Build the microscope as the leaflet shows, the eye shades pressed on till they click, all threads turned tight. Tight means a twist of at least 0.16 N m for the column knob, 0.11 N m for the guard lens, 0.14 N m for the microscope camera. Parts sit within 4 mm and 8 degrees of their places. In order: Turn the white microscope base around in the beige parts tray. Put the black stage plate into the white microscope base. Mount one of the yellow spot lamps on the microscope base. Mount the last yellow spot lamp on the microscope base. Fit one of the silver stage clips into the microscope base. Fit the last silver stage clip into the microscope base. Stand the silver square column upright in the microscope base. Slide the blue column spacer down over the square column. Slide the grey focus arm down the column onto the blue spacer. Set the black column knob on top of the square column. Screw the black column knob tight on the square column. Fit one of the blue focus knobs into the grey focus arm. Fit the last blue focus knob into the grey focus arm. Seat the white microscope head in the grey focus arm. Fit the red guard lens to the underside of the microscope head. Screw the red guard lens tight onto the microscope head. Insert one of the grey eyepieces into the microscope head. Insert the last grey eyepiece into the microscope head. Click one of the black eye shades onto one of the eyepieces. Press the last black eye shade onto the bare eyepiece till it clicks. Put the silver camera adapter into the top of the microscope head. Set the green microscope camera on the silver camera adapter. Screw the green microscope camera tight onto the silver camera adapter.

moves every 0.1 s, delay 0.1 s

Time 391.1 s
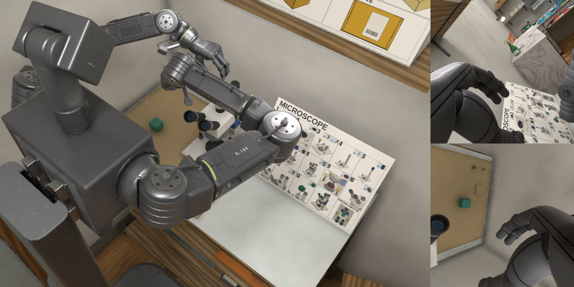C552 R476709473544568559410536526053t512507605i520572606m505572605r491534555l482533550e534681397 L501704478536591479422542546044t512489604i520432605m505433605r492466555l482467550e396691492

hold
hold
R500498499
hold
hold
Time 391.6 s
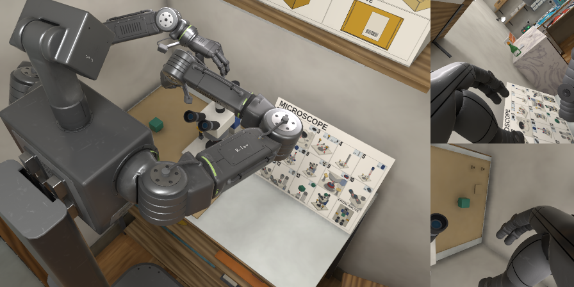C552 R476708473544568559410536526053t512507605i520572606m505572605r491534555l482533550e534678397 L501704478536591479422542546044t512489604i520432605m505433605r492466555l482467550e396689492

R512512495497504508500t500496500i499504500m500504500
R526524491494508517500t500491500i499510500m500509500 L501498498501499499500t500502500i499497500m500497500
R538534488491513526500t500486499i500515499m500514500 L510494495504495493500t500505500i499494500m500494500
R543535486491515531500t500486498i500511499m500514500 L520491493508490486500
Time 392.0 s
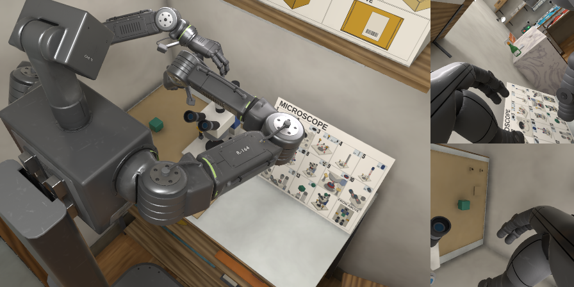C552 R479712472541573555409530528060t512503605i520576606m505576605r491534555l482533550e537681393 L500703478537591479422542546045t512490604i520432605m505432605r492466555l482467550e396689492

R543535486491517533500i500508499 L525494496509483481500i500497500
R542533486492518534500 L524501503508478480500
R542532488492518534500 L517510511504476483500
R543532490493518535500 L509520517500476487500
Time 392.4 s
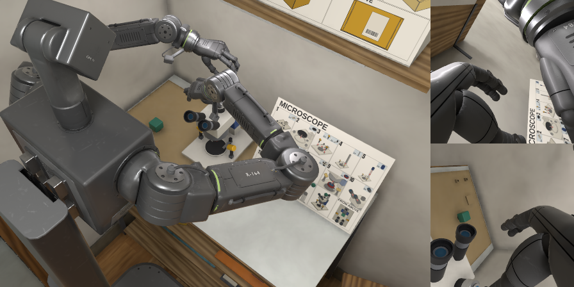C552 R493724467519590540410499544081t512490603i520589605m505589605r491534555l482533550e542692377 L509702478554584494423552537054t512494604i520427605m505427605r492466555l482467550e394691491

R545532493494518534500 L500531525495474492500
R546532495495517532500 L492542530492472496500
R542528498496514527500 L483551535489471500500
R534523499498511521500 L474557536488472503500
